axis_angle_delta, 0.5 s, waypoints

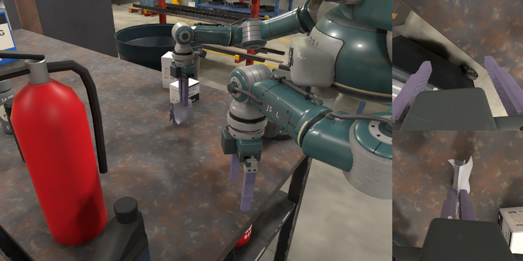R 385 -354 969, 0 0 -100, 49 -87 0, 5. L 317 135 1011, 0 0 -100, 0 -100 0, 80. Camera 467 591 1440, -11 -84 -53, -99 13 1

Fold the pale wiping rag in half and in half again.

right position: 1.7 0.1 0.1; rotation: -0.02 -0.01 -1.00 15.6; gripper: 0.6
